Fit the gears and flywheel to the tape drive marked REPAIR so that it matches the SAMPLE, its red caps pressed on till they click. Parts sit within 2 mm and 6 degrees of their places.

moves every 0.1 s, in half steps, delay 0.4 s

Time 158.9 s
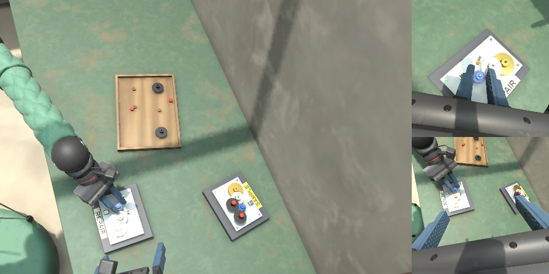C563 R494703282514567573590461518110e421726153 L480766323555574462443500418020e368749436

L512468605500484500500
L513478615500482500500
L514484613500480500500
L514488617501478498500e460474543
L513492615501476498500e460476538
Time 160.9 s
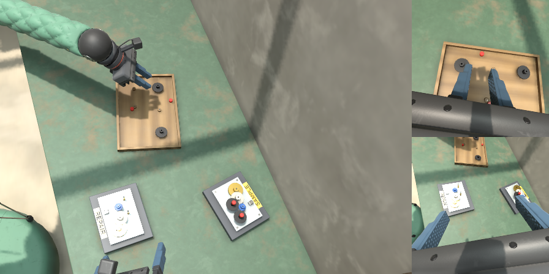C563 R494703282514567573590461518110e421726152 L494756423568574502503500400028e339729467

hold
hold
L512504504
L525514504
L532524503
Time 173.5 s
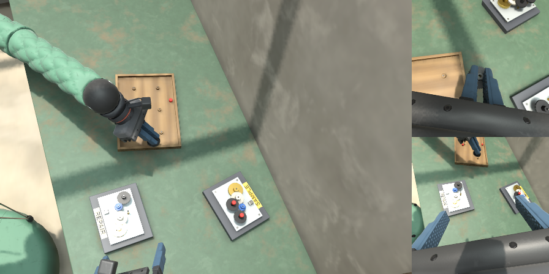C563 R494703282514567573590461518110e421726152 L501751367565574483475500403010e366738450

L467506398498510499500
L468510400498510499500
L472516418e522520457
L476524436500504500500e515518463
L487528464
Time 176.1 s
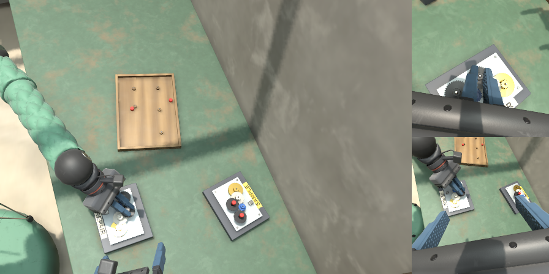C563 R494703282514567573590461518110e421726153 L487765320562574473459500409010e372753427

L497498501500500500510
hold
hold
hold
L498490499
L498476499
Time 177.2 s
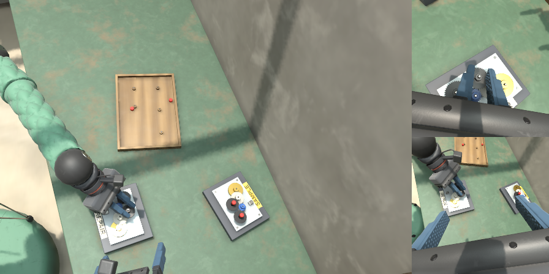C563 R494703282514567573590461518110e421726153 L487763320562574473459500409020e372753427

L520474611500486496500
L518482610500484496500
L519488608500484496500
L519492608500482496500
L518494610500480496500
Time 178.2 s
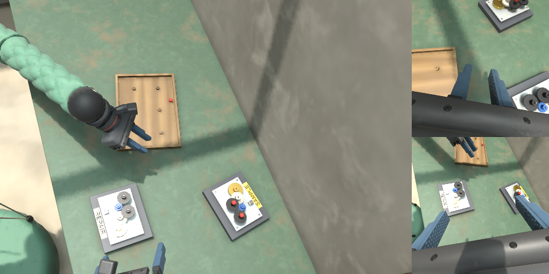C563 R494703282514567573590461518110e421726152 L496750367570570488482501402029e362742448

L518512610500482496500
L516522605500484496500
L515532602499486497500e480492512
L512544587499488497500e486496506
L510550568499490497500
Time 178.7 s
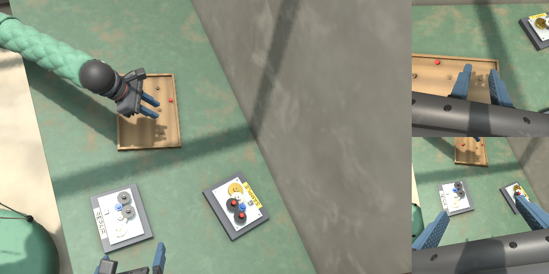C563 R494703282514567573590461518110e421726152 L502752396574567499498500400029e353738455

L504550540501494498500
L502538519
L499524506
L497510501
hold
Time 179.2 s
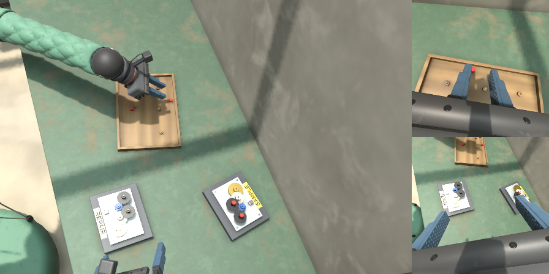C563 R494703282514567573590461518110e421726153 L506762418575566506509499400029e347737458

hold
hold
L511504501
L523514503
L531526505
L529530506
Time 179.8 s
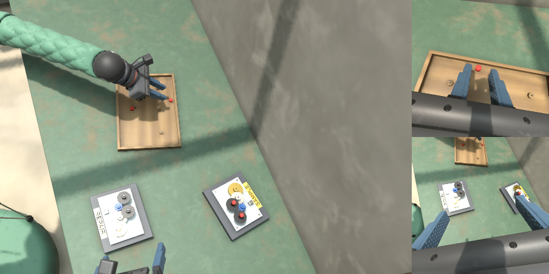C563 R494703282514567573590461518110e421726153 L506767419575566507510500400029e346739456

L521528504
L509522500
L500516500
L497512501e506502496
L496506503e507500499
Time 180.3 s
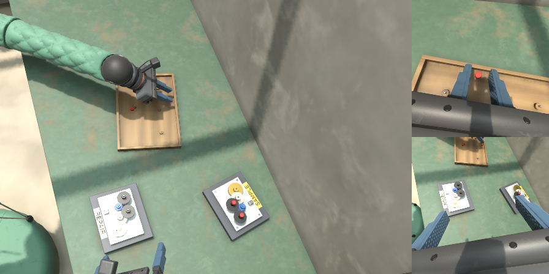C563 R494703282514567573590461518110e421726153 L512772420575566507510500400029e350741454

Le507500499
hold
hold
L498496499500498500471
hold
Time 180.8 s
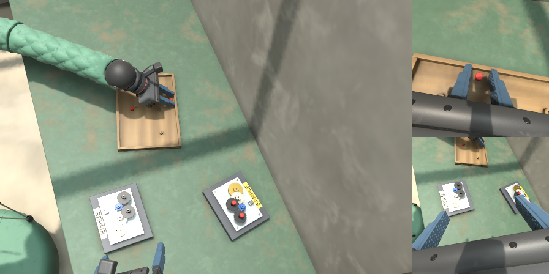C563 R494703282514567573590461518110e421726152 L514777420575566507510500400029e351742452

hold
hold
L497498501
hold
hold
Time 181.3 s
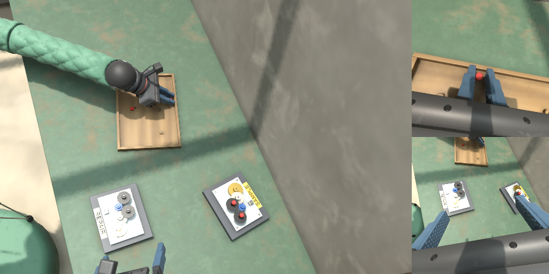C563 R494703282514567573590461518110e421726152 L514777420575566508510500401011e352742452

hold
L497484501
L497468501
L496444495498504499500
L492428485500506500500e511474522
L485416463501510498500e513472522
L480418438500514500500
L472434418500518500500
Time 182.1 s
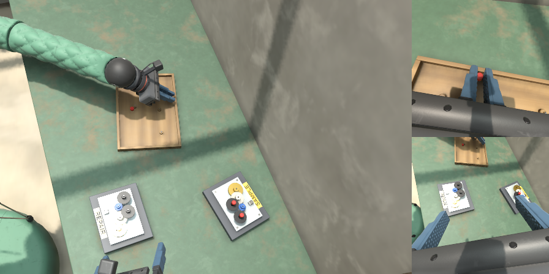C563 R494703282514567573590461518110e421726152 L514773420575566508510500401011e352741452

L468448409500520500500
L464464403498522499500
L463474400498524499500e513498497
L463484396500524500500e516498495
L463488396500524500500
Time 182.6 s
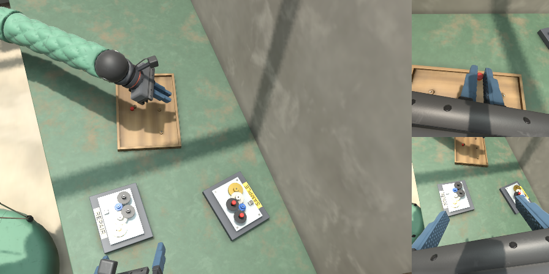C563 R494703282514567573590461518110e421726152 L509755406576565499498501400011e353736457

L463492396500526500500
L462496393499526502500
L461498395497524501500
L461500397498524499500
L461502395500524500500e527512478
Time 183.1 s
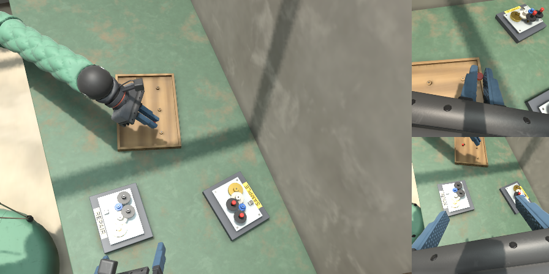C563 R494703282514567573590461518110e421726153 L500750379574565484478500402011e355736456

L463504396500522500500e531512475
L462508398500518500500e530518468
L464514403500516500500e524524463
L469522419500512500500e516526463
L475528435500508500500e510524467
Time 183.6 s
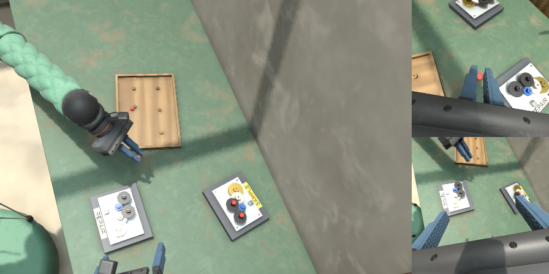C563 R494703282514567573590461518110e421726153 L491750351568566468457500410011e359740451

L484530465
L493526487
L497516501
hold
hold
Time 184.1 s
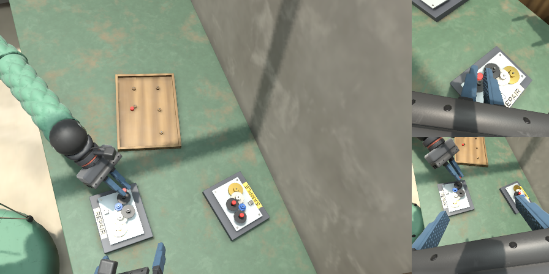C563 R494703282514567573590461518110e421726153 L483756330565566461448501415011e364746442

hold
L497498501
L497500501
L497504501
L497506501
L497506501
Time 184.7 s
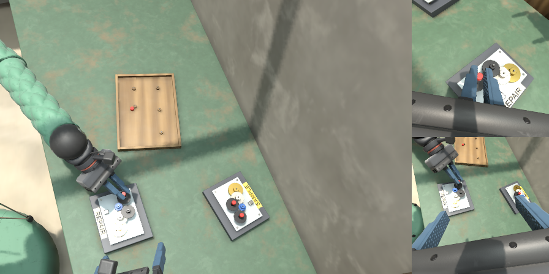C563 R494703282514567573590461518110e421726153 L483760330564566461448500415011e363748441

L497506501
L497506501
L497506501
L496506500
L497508501
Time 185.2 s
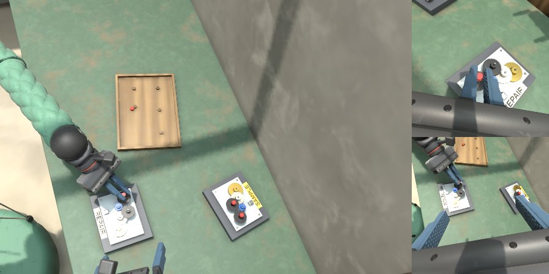C563 R494703282514567573590461518110e421726153 L483761330564566461448500415011e362748440

L497508501
L497510501
L497510501
hold
hold
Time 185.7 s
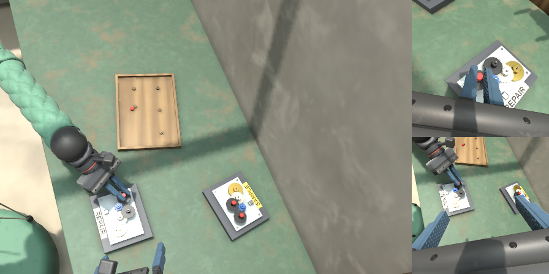C563 R494703282514567573590461518110e421726153 L483763330565565461448500415011e361749440

L497504501
L497500501
L497496501
L497492501
hold
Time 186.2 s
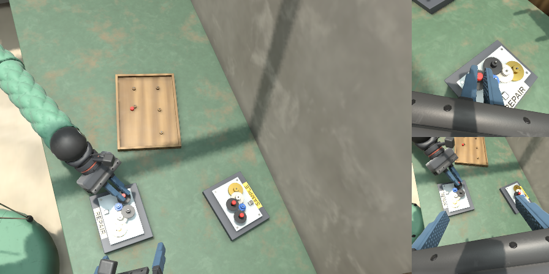C563 R494703282514567573590461518110e421726153 L483763330565565460448500415011e360749440

hold
L497492501499500497510
hold
hold
hold
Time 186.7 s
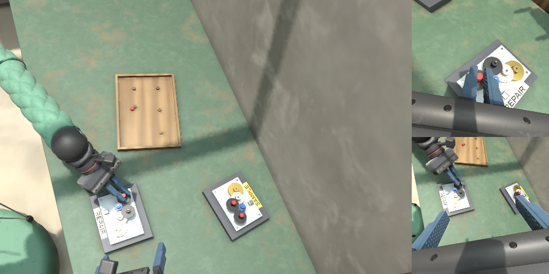C563 R494703282514567573590461518110e421726153 L483763330564566461448500415011e361749440

hold
hold
L497490501
L497478501
L496462512499496502508e515486510
L494448533499490502500
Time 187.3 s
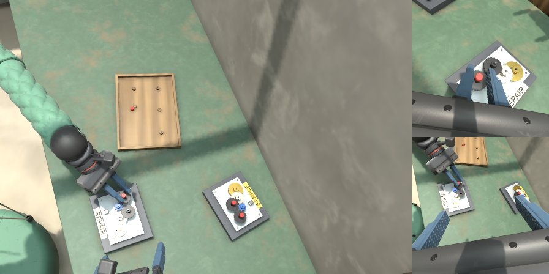C563 R494703282514567573590461518110e421726153 L483762330565565461448500415021e361749440

L493448557501482503500
L490462576500472504500
L491478583499466506500
L493488580499464506500e475506505
L494492573500464504500e479508501
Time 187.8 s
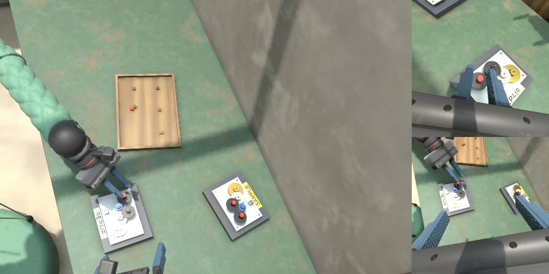C563 R494703282514567573590461518110e421726153 L483756333565566462451500413029e362747442

L494494569500464504500e482510495
L492496563500464504500e488506496
L494498551500470504500e503488513
L495496545500474504500e531442554
L494496546500472504500e552396587
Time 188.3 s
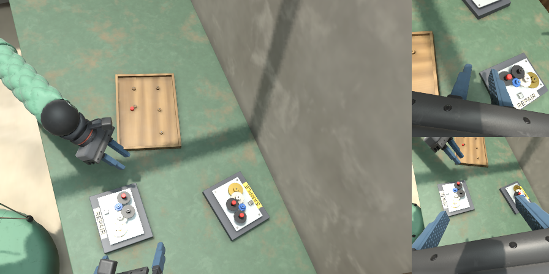C563 R494703282514567573590461518110e421726153 L481750352570569481477497403029e354747445

L493498557500468504500e554386588
L493500562500466504500e542408564
L491500561499466506500e528442537
L491500563499464506500e517466520
L491504563499464506500e509482509
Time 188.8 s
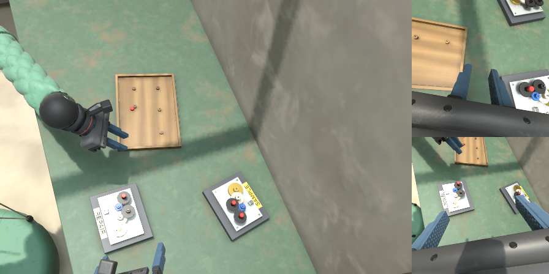C563 R494703282514567573590461518110e421726153 L480750366570572501505496400029e357737455

L491508565499464506500e503494504
L491512567499464506500e498502499
L490520569499464506500e495504497
L490530571501464507500e494504499
L491542567502466505500e497502501
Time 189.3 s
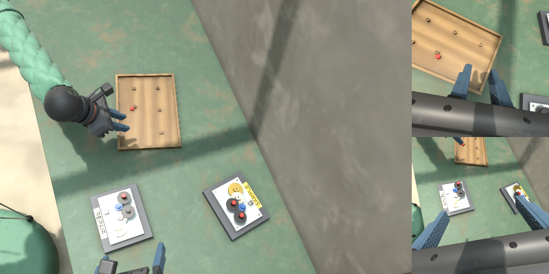C563 R494703282514567573590461518110e421726152 L479751382563575521536497407029e362722465

L491552554500470504500e502500501
L493550535499478502500e506496501
L495540518499488502500e511492501
L496526507e511492501
L497510501
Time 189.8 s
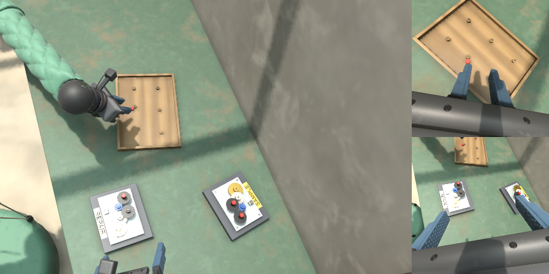C563 R494703282514567573590461518110e421726152 L477758400549578539564499423029e360723466

hold
hold
hold
L511510514
L523524525
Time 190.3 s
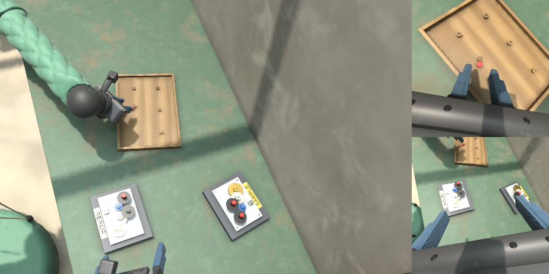C563 R494703282514567573590461518110e421726153 L477767405543579544571500430029e361721467

L522536527e511498497
L515536519e513492500
L508530511e513492500
L502520505e512494499
L497508501e509496500
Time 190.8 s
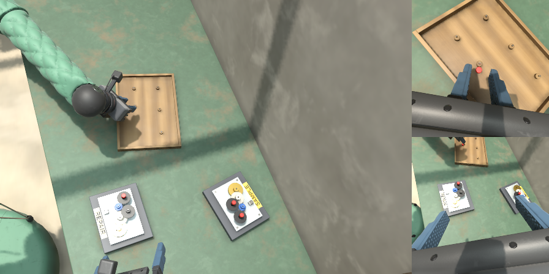C563 R494703282514567573590461518110e421726152 L480771408543579544571500430029e361721466

hold
hold
hold
L497498501500500500471
hold
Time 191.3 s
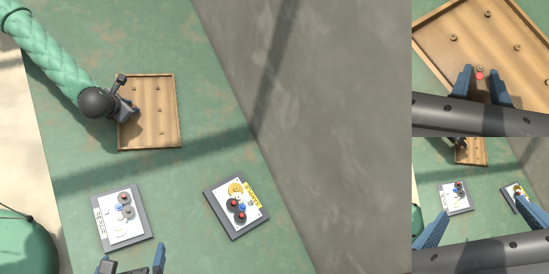C563 R494703282514567573590461518110e421726152 L482777410543579544571500430029e362719467

hold
hold
hold
hold
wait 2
L498484499
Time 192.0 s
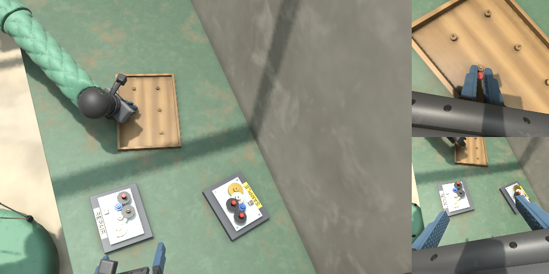C563 R494703282514567573590461518110e421726152 L482778410543579544571500430011e362719467

L498468499500502500500
L498444495500506500500
L499428484500512500500
L500420464500522500500
L502420443500530500500e526466511
L502436429500534500500e531470505
L503450423500536500500
L504466421500536500500
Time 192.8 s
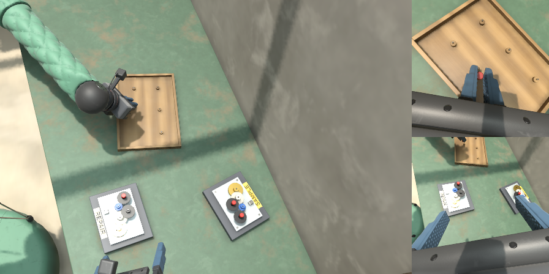C563 R494703282514567573590461518110e421726152 L482768408545579542568500427011e363716469

L502476425500536500500
L502482425498536499500
L502486429498536499500e526490493
L501490427498536499500e530486493
L501492428500536500500
